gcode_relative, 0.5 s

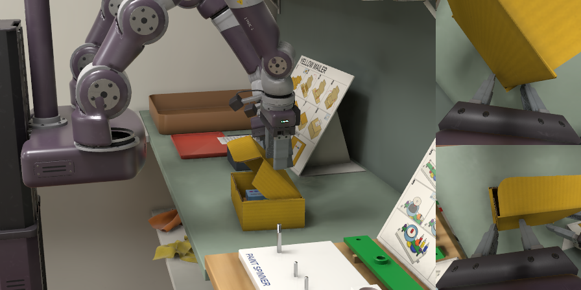R 419 -163 154, 3 19 -98, -3 98 19, 46. L 471 6 87, 5 -33 -94, -55 78 -30, 55. Base. Camera -5 -1613 584, 19 95 -26, 98 -21 -2

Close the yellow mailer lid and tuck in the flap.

T1 G91 G1 X-14.1 Y12.9 Z28.3 A-7.8 B0.6 C42.1 S65.7
T2 G91 G1 X-0.3 Y0.8 Z-0.8 A-0.2 B0.0 C0.2 S55.4
